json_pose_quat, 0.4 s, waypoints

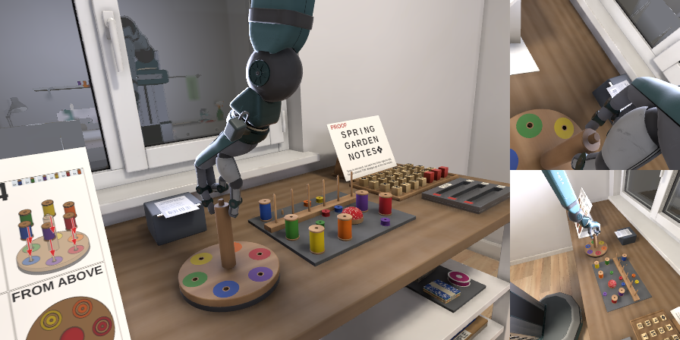R 555 276 135, -1 0 -100, 89 46 -1, 17, tips 14 23 125, 19 67 126, 7 45 70. Base. Camera 97 427 323, 87 -42 -26, -45 -89 -9
{"arm": {"position": [0.555, 0.276, 0.135], "rotation": [0.002, -0.519, -0.855, 0.002], "gripper": 0.017, "thumb": [0.014, 0.023, 0.125], "index": [0.019, 0.067, 0.126], "middle": [0.007, 0.045, 0.070]}, "base": [0.000, 0.000, 0.000]}

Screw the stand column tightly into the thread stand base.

{"arm": {"rotation": [0.003, -0.519, -0.855, 0.001], "gripper": 0.000, "thumb": [0.006, 0.039, 0.124], "index": [0.028, 0.052, 0.124], "middle": [0.007, 0.045, 0.069]}}
